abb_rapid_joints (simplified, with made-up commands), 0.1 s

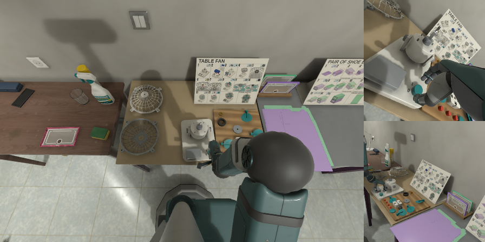R joints -83 49 132 -38 0, 99 425 71, 0 0 -100, 13 99 0, 41, tips 15 19 124, 21 75 126, 4 75 125. Torso joints 715. Base. Head 90 65. Camera -60 234 884, 0 42 -91, 100 0 0
MoveAbsJ [-82.7,48.8,132.1,-38.1,0.3], v10, fine, tool0;
g_MoveTo 40.9;
Set_thumb [15.2,18.9,124.1];
Set_index [20.8,74.6,125.5];
Set_middle [3.6,75.0,125.2];
Set_torso [714.9];
Set_base [0.0,0.0,0.0];
Set_head [89.9,65.0];

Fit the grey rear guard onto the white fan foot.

MoveAbsJ [-82.7,48.1,132.4,-37.7,0.3], v30, fine, tool0;
g_MoveTo 41.3;
Set_thumb [15.4,18.1,124.1];
Set_index [20.8,75.5,125.5];
Set_middle [3.6,74.9,125.2];
Set_base [-0.2,0.0,0.0];
